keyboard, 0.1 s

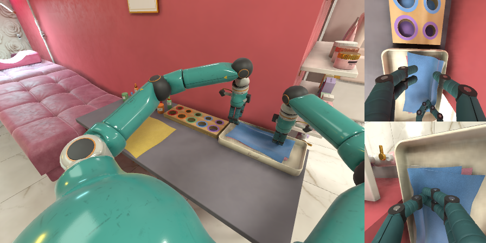R 400 468 551, 16 96 22, -59 27 -76, 0, tips 0 -3 145, 12 2 147, -12 2 146. L 236 400 626, 15 97 19, 59 -25 77, 30, tips 0 24 145, 12 -23 147, -12 -23 146. Base. Camera 503, -1 55 83, 100 2 0

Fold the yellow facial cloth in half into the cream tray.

R> d1 r1
